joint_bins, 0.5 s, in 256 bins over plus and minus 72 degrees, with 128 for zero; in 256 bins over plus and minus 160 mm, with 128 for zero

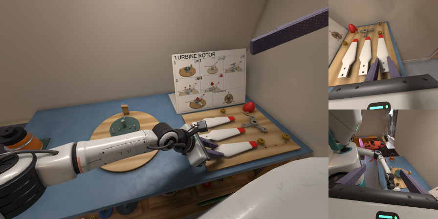R joints -19 70 90 126 -30 91 -3, 219 -263 433, 38 84 -39, 88 -46 -12, 128. L joints 74 -13 -101 78 -86 29 -23, 285 -342 42, -20 -77 -60, -97 25 0, 29. Torso joints 376. Base. Head -28 42. Camera 144 -39 492, 66 -35 -67, -47 -88 0

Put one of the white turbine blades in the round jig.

128 128 128 128 128 128 128 255 147 134 131 143 123 128 155 1 128 128 128 128 128 128
